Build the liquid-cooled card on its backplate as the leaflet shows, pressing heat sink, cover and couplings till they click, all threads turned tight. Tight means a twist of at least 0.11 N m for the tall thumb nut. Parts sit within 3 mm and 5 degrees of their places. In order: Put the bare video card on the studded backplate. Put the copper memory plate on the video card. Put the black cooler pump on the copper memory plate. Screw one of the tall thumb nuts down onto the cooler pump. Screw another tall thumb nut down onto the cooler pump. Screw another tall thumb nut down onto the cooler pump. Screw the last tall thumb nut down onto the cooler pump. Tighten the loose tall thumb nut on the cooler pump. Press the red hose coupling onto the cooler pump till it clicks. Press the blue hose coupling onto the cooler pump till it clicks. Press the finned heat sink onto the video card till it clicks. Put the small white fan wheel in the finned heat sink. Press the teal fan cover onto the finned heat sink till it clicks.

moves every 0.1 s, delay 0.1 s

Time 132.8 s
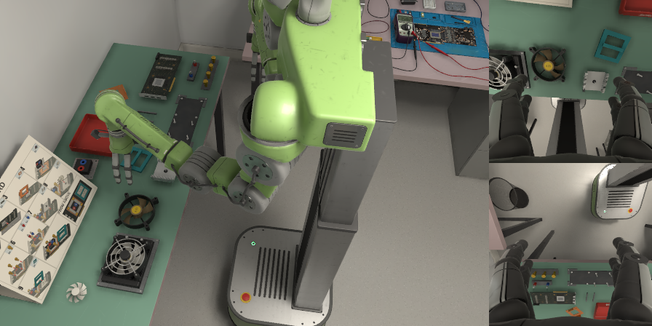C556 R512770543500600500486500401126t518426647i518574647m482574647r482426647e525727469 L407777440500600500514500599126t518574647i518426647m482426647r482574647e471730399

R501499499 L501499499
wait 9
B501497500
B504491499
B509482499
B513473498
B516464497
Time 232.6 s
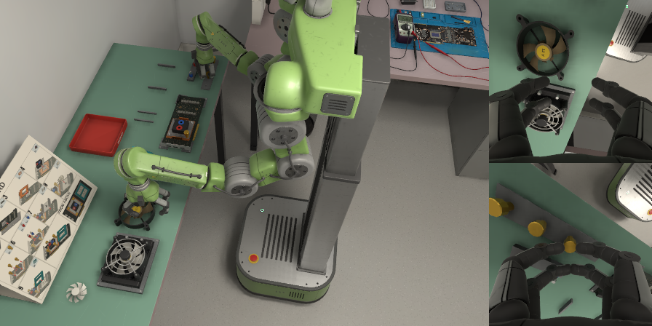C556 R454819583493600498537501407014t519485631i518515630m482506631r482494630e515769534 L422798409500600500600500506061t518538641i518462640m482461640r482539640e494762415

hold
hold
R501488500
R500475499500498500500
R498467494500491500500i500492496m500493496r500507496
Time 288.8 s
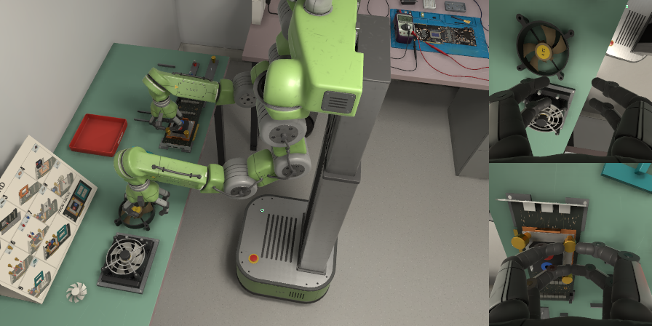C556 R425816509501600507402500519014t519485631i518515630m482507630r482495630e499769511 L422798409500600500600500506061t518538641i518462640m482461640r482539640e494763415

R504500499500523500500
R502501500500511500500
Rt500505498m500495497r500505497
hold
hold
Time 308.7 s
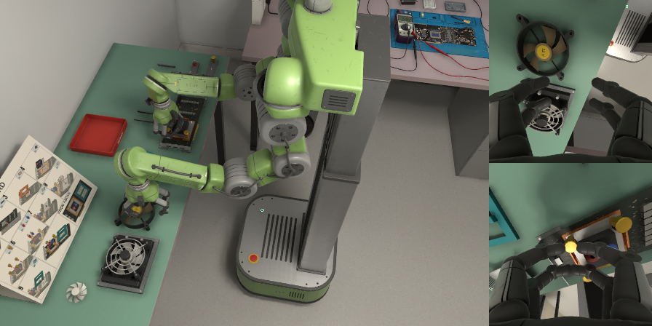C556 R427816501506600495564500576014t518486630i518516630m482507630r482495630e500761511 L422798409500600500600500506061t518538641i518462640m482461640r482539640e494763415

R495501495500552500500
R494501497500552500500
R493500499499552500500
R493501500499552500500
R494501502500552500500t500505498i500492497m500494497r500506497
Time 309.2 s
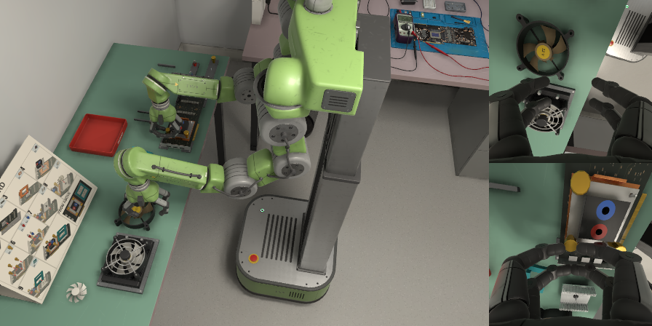C556 R423816500499600492599500488014t518486630i518516630m482506630r482495630e500764511 L422798409500600500600500506061t518538641i518462640m482461640r482539640e494763415

R494501503500552500500i500491496m500493496r500507496
R495501505500552500500t500506497i500490496m500492496
R496501507500552500500t500507496m500492495r500508495
R498501507499552500500t500508496i500489495m500491495r500509495
R500501508499552500500i500488494m500490494r500510494
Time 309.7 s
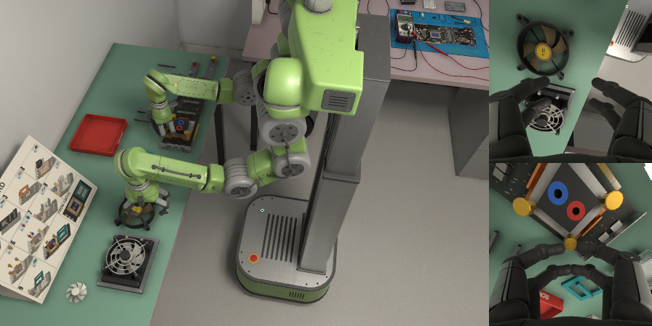C556 R419816502493600497545500411014t518485631i518515630m482506630r482495630e499767511 L422798409500600500600500506061t518538641i518462640m482461640r482539640e494763415

R501501508500552500500t501509495r500511493
R503501507500553500500t501510495i500487493m500489493
R505501507500553500500t500510494i500486492m500488492r500512492
R506501506500553500500
R507501505500552500500t500512493i500485491m500486491r500513491
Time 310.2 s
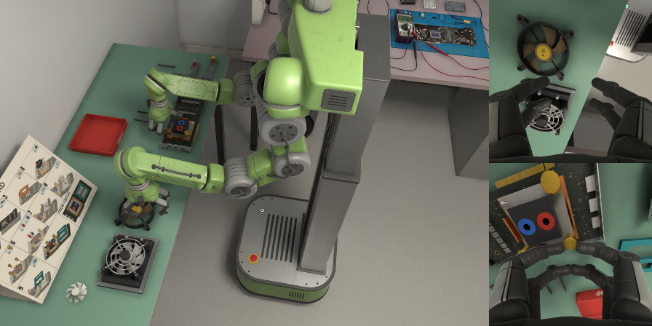C556 R420816507493600504450500413014t518485631i518515630m482506630r482495630e499768511 L422798409500600500600500506061t518538641i518462640m482461640r482539640e494763415

R507501503500550500500i500484491r500514491
R506501501500539500500t501513493m500485490r500515490
R504501499500525500500t500514492i500483490m500484489r500516489
R502501499500513500500
R501501498500505500500t500514491i500481489m500483488r500517488
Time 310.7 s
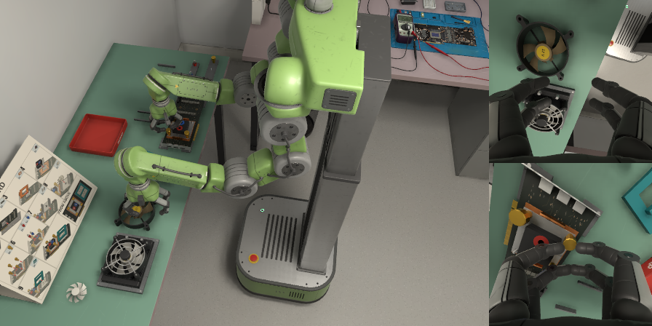C556 R422816509497600507406500465014t518485631i518515630m482506630r482495630e499769511 L422798409500600500600500506061t518538641i518462640m482461640r482539640e494763415

hold
Rt501516491i500480488m500482487r500518487
Rt501516490i500480487m500481486r500519486
Ri500479486r500520485
R501501498500502500500t500517489i500478486m500480485
R502501497500508500500i500477485m500479484r500521484
R503501497500514500500t500518488
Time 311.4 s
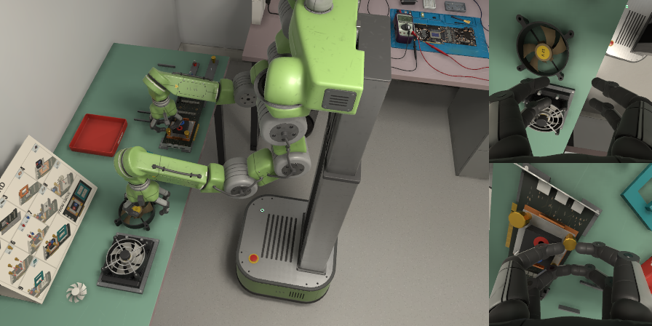C556 R422816509498600507405500467014t518485631i518515630m482506630r482495630e499769511 L422798409500600500600500506061t518538641i518462640m482461640r482539640e494763415

R503501497500516500500i500476484m500479484r500521484
R503501498501516501500
R502501498501511501500
R501501497500505500500
hold
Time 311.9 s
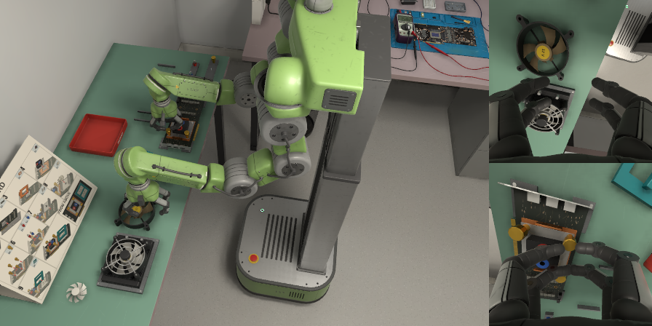C556 R424816509499600508400499492014t517485631i518514630m482505629r482495629e500769511 L422798409500600500600500506061t518538641i518462640m482461640r482539640e494763415

hold
R502501497500507500500
R503501496500515500500
R503501496500517500500
R503501496500516500500t502518487i499476484r500521483
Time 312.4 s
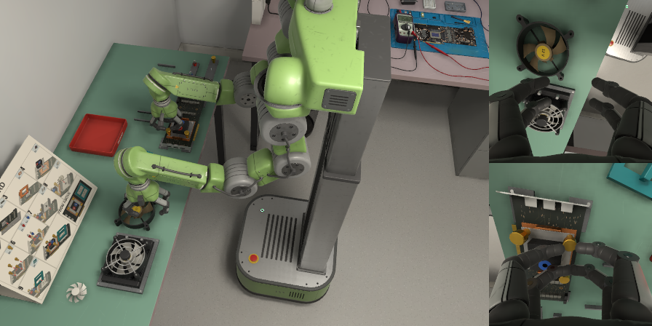C556 R424816509500600507400500504014t517485631i518515631m482505629r482495629e500769511 L422798409500600500600500506061t518538641i518462640m482461640r482539640e494763415

R502501497501511500500i499476484
Ri499476484
R500501497500501500500t500518488i499476484
Ri499476483
Ri499476483
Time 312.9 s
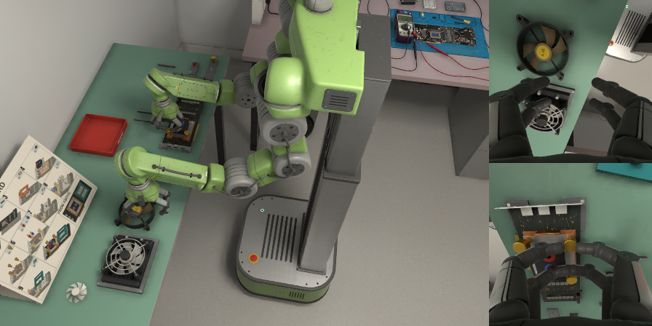C556 R425816509501600507402500520014t519485631i518515631m482505629r482495629e500770511 L422798409500600500600500506061t518538641i518462640m482461640r482539640e494763415

Ri499476483
R501501498500502500500
R501501497500508500500
R502501497501513500500
R503501497501516500500
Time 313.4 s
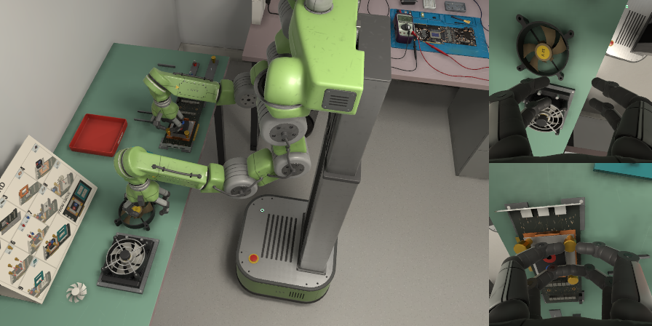C556 R425816509501600507403500525014t519485631i518515631m482505629r482495629e500770511 L422798409500600500600500506061t518538641i518462640m482461640r482539640e494763415

R503501498500515500500
R502501498500510500500
R501501499500505500500
R501501499
hold
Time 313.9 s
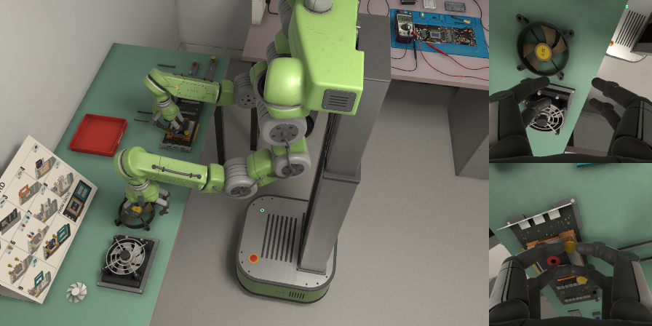C556 R426816508502600506411499545014t519485631i518515631m482505629r482495629e500770511 L422798409500600500600500506061t518538641i518462640m482461640r482539640e494763415

hold
R501499500500500500500
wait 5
Rm500480484
Rm500481484r500520483
Rt499513492i500482489m500486489r500514489
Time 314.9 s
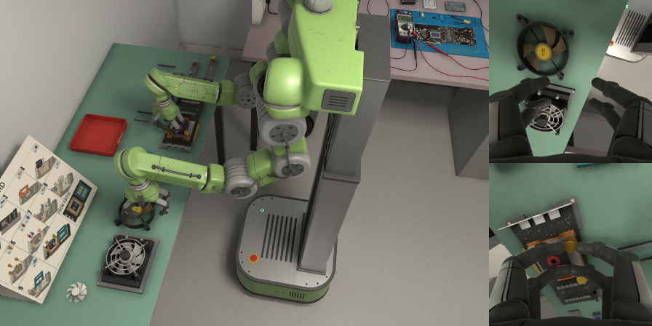C556 R426816508503600506410500544014t519485631i518515631m482505629r482495629e500770511 L422798409500600500600500506061t518538641i518462640m482461640r482539640e494763415

R501500500t500504498i500494498m500497498r500503498
R501501499t500499500i500501500m500503500r500497500
Rt500498500m500504501r500496501
Rt500497500i500502500m500505500r500495500
R501501500501500499500t500497500i500503500
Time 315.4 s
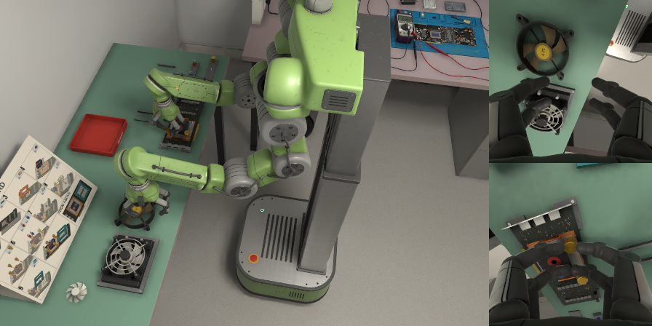C556 R426816508502600506411499545015t519485631i518515631m482508629r482493630e500770511 L422798409500600500600500506061t518538641i518462640m482461640r482539640e494763415

Rt500494500i500507500m500508500r500492500
R501499501500500500500t500497500i500507500m500510501r500490501
Rt500499500i500504500m500508501
Ri500499500
Ri500497500
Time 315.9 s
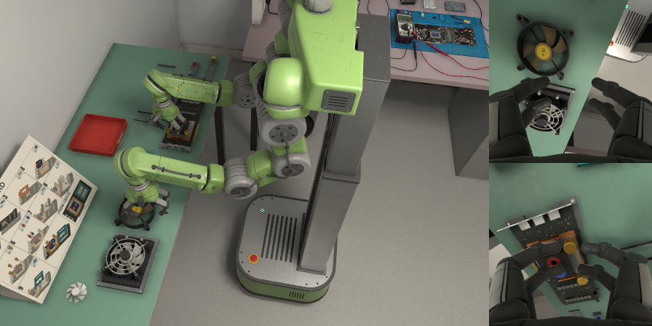C556 R426816508503600507411500545027t519480631i518522631m482519630r482481630e500770511 L422798409500600500600500506061t518538641i518462640m482461640r482539640e494763415

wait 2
Rm500499501r500501500
R501499500
Rm500499500
hold
R501496501t500499500i500501500m500501500r500498500
R502484502500499500500m500502500
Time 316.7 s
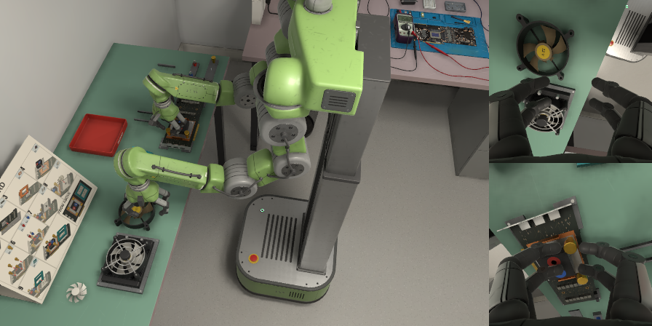C556 R426816508503600507411500545023t519480631i518520631m482519631r482481631e500770511 L422798409500600500600500506061t518538641i518462640m482461640r482539640e494763415

R504475508500496501500
R509478523500486500500
R513486537500477499500
R515494544500472500500
R516499546500470500500
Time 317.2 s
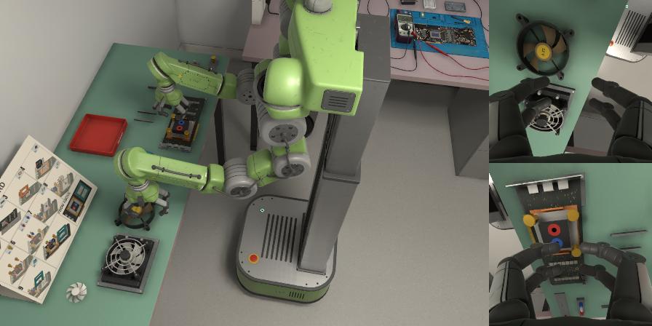C556 R429807517501600507403499526025t519479631i518520631m482521631r482479631e502768514 L422798409500600500600500506061t518538641i518462640m482461640r482539640e494763415

R516500547501470500500
R516499546501471500500
R516500546501470499500
R516500546501470499500
R516500546501470500500
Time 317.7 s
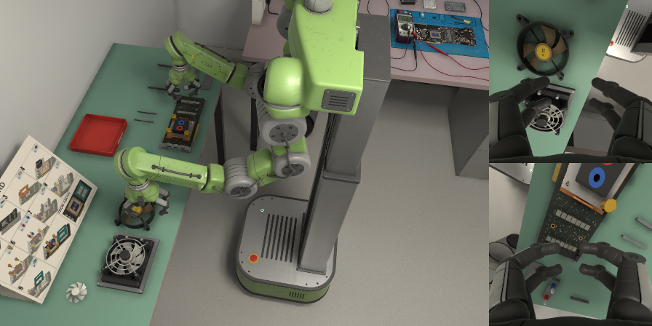C556 R438807545497600506407499465025t519479631i518520631m482521631r482479631e510769521 L422798409500600500600500506061t518538641i518462640m482461640r482539640e494763415

R515499546501470500500
R516500546501470500500
R516500546501470500500
R516499547501470500500
R515499547501470500500
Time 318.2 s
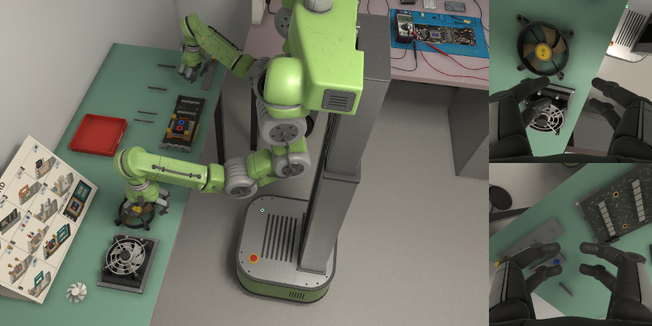C556 R447807571493600504441499420025t519479631i518520631m482521631r482479631e513767528 L422798409500600500600500506061t518538641i518462640m482461640r482539640e494763415

R515500546501470500500
R515499546501470500500
R516499545501471500500
R516500544501471500500
R514504541501473500500
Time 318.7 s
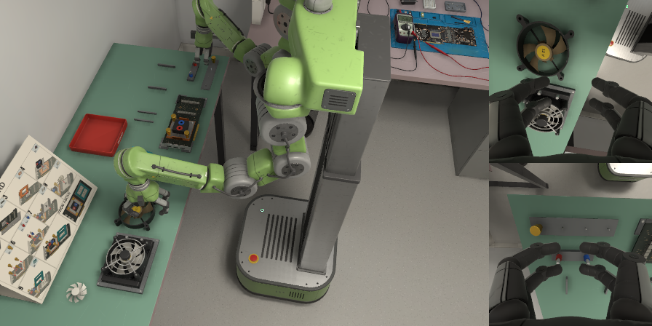C556 R455807597492600500493499400025t519479631i518520631m482521631r482479631e511762540 L422798409500600500600500506061t518538641i518462640m482461640r482539640e494763415

R512508534501478500500
R507512519501487500500
R503514505
R501510499501499500500
R500504498
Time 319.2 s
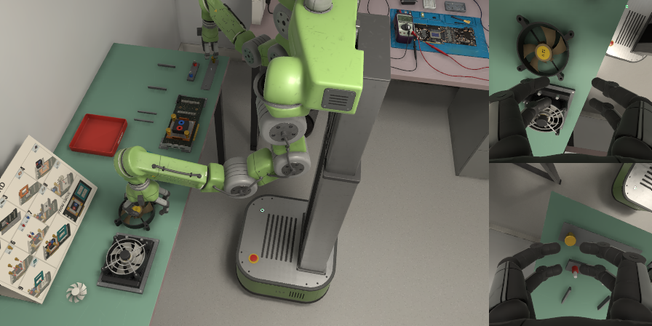C556 R459813609493600498520499402025t519479631i518520631m482521631r482479631e510759549 L422798410500600500600500506061t518538641i518462640m482461640r482539640e494763415

hold
R501500499
hold
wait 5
R500499498
hold
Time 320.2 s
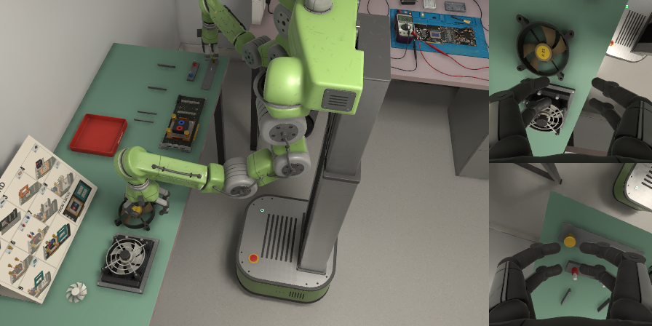C556 R459814609493600498521500402025t519479631i518520631m482521631r482479631e510760549 L422798409500600500600500506061t518538641i518462640m482461640r482539640e494763415

hold
R501500499
R500508499
R499515499
R499511499
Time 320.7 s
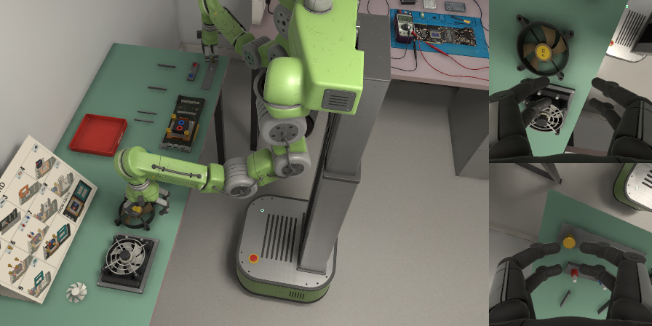C556 R458817608493600498521500402025t519479631i518520631m482521631r482479631e510760549 L422798409500600500600500506061t518538641i518462640m482461640r482539640e494763415

hold
hold
hold
R501499499t500506500i500495500m500495500r500505500
hold
Ri500495500m500495500r500505500
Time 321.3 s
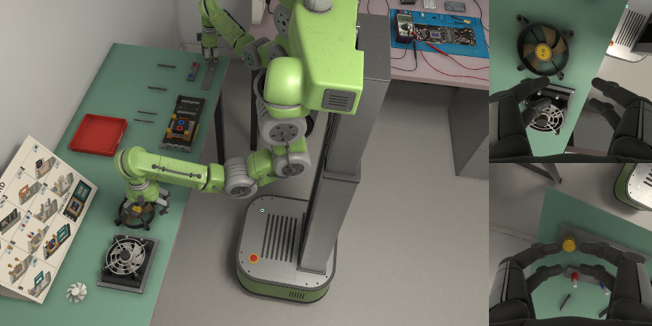C556 R458819608493600498521500402021t519482631i518519631m482519631r482481631e510761549 L422798409500600500600500506061t518538641i518462640m482461640r482539640e494763415

Rt500498500i500495500m500495500r500505500
Ri500495500m500495500r500505500
Ri500499500m500495500r500505500
Ri500501500m500495500r500505500
Rm500495500r500505500
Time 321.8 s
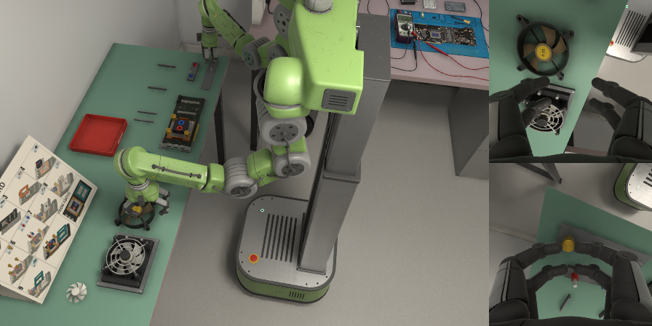C556 R458819608493600498521500402016t519482631i518513631m482511631r482488631e510761549 L422798409500600500600500506061t518538641i518462640m482461640r482539640e494763415

Rm500495500r500505500
Rm500495500r500505500
Rt500504499i500496499m500498499r500502499
Rt500507497i500492496m500494496r500506496
Rt500507500i500495500m500497500r500503500
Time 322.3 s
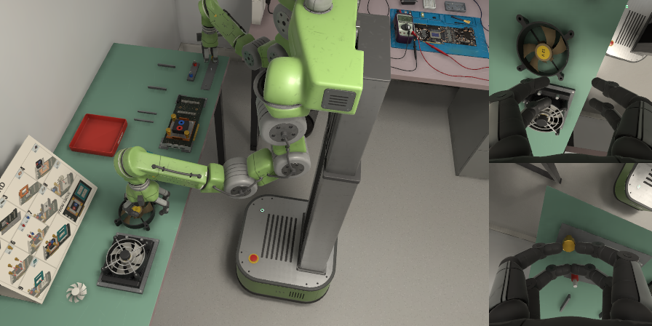C556 R458819608493600498521500402015t519483631i518513631m482507631r482493631e510761549 L422798409500600500600500506061t518538641i518462640m482461640r482539640e494763415

Rt500503499i500496498m500496498r500504498
Rt500505498i500492496m500493497r500507497
Rt499505496i500491494m500492495r500508495
Rt499507496i500489494m500490495r500510495
Rt500508496i500488494m500490494r500510494
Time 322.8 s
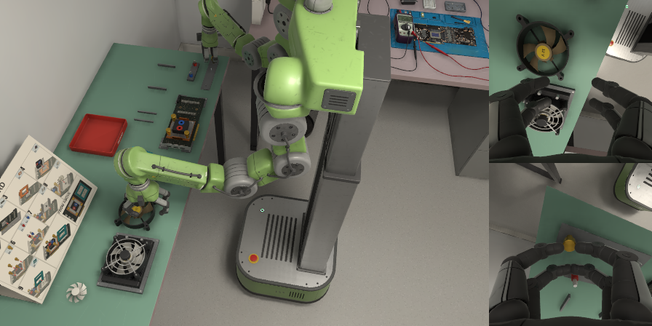C556 R458819608493600498521500402014t519484631i518514631m482506631r482494631e510761549 L422798409500600500600500506061t518538641i518462640m482461640r482539640e494763415

hold
Rt500509495i500487493m500488493r500511493
hold
hold
R501487499
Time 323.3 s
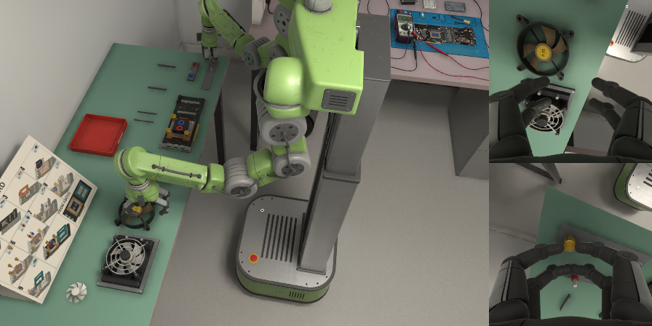C556 R458819608493600498521500402014t518484631i518514631m482505631r482494631e510761549 L422798409500600500600500506061t518538641i518462640m482461640r482539640e494763415

R501473497500498500500
R500467490501490500500
R499470479500480500500
R498480470500471500500
R497492464500465500500
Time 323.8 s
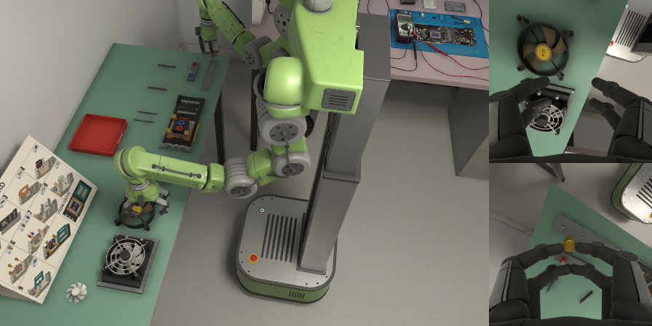C556 R457806602493600498541501409014t518484631i518514632m482505631r482494631e510758546 L422798409500600500600500506061t518538641i518462640m482461640r482539640e494763415

R497499462500462500500e505496480 Le499501500
R497500462500461500500
R497500462500462499500
R497500462499462499500
R497499462499462500500
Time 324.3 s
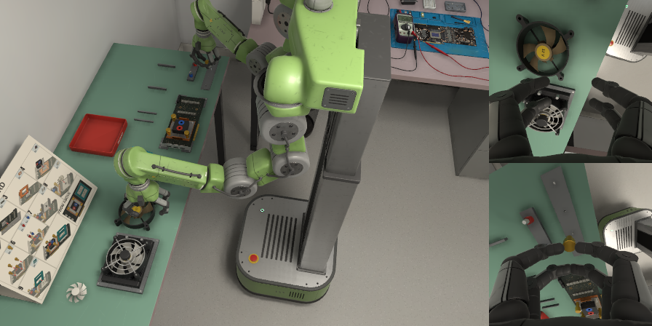C556 R455805581497600495591501458014t518484631i518514632m482505631r482494631e514757535 L422798409500600500600500506061t518538641i518462640m482461640r482539640e494763415

R497500462500461500500
R497500462500462500500
R497499462499462500500i499486492
R497499462499462500500
R497500462500462500500
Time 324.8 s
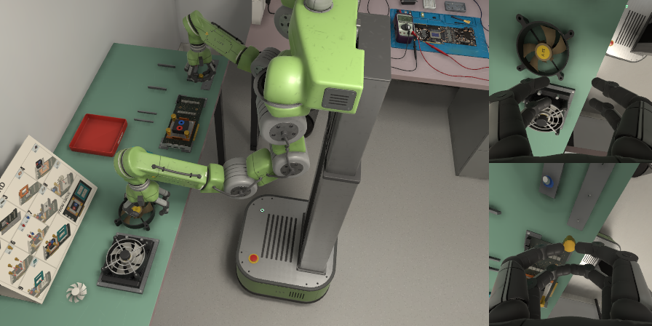C556 R453805560502600494595500530014t518484631i518514632m482505631r482494631e518755526 L422798409500600500600500506061t518538641i518462640m482461640r482539640e494763415

R497500462500462500500i499487492
R497499462499462500500i499487492
R497499462499462500500i499487492
R498500462500462500500i499486492
R498500462500462500500i498486492
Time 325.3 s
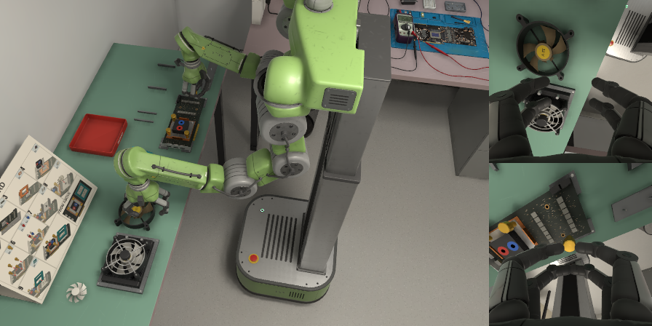C556 R452805539506600497550499586014t518484631i518514632m482505631r482494631e521752519 L422798409500600500600500506061t518538641i518462640m482461640r482539640e494763415

R497500463499463499500i498487492
R497502465499465499500i498487492
R498505468499468500500i498487492
R499511480499480501500i498486492
R500514492499492501500i498486492
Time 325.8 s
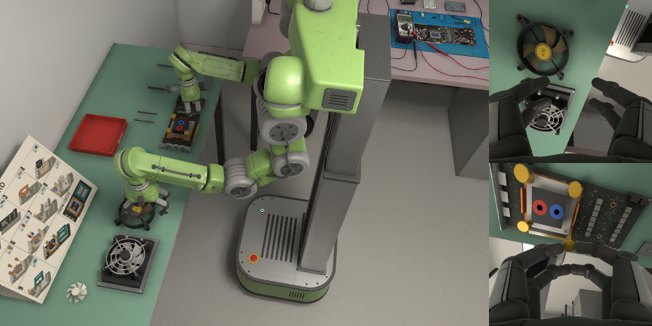C556 R450807522507600502491499600014t518484631i518514632m482505631r482494631e522751515 L422798409500600500600500506061t518538641i518462640m482461640r482539640e494763415

R501510499i498487492
R501505501500500500500i498487492
R501502501i498487492
R501501500i498486492
Ri498486492
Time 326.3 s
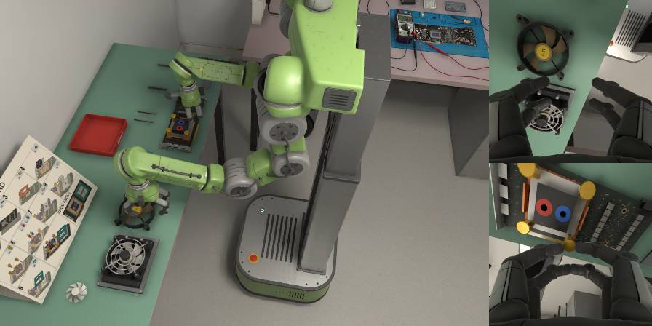C556 R450812520507600502484499599014t518484631i518514632m482505631r482494631e522753515 L422798409500600500600500506061t518538641i518462640m482461640r482539640e494763415

Ri498486492
Ri498486492
Ri498486492
Ri497486492
Ri497486492
Ri497486492
Ri497486492
R501500501i497486492
Ri497486492
Ri497486492
Ri497486492
Ri497486492
Ri497486492
Ri497486492
Ri497486492
Ri497486492
Rt501509496i497486492
Ri497486492
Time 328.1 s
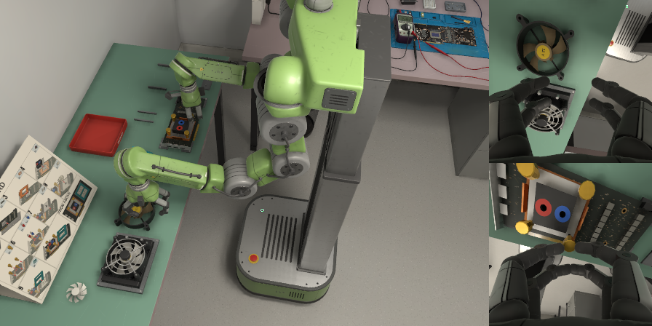C556 R450812520507600502484499599014t518484631i518514632m482505631r482494631e522753515 L422798409500600500600500506061t518538641i518462640m482461640r482539640e494763415

Ri496486492
Rt500509495i496486492
R502500500i496487492
R502500500499500500500i496487492
R501501500i496487492
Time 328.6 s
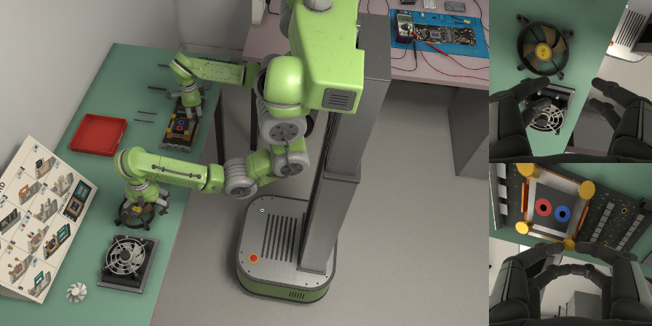C556 R450812520507600502484499599013t519484632i518514632m482505631r482494631e522753515 L422798409500600500600500506061t518538641i518462640m482461640r482539640e494763415

R501502500i496487492
R501504500i496487492
R501504500i496487492
R501504500i496486492
R501504500i496487492
